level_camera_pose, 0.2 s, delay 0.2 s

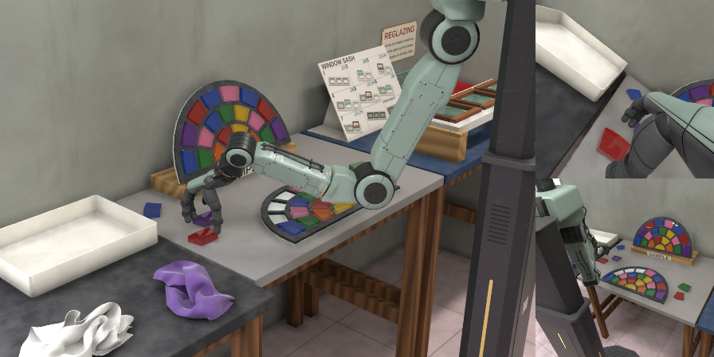R -163 873 1790, 0 100 0, -72 0 69, 81, tips 20 6 149, 31 106 150, 9 106 150, -13 48 80. Base. Camera 927, 0 39 92, 100 -1 0
R459718698500600500428500569081t500500500i500500500m500500500r500500500 B500500500

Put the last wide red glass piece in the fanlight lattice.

R459719698500600500428500569080m500498500
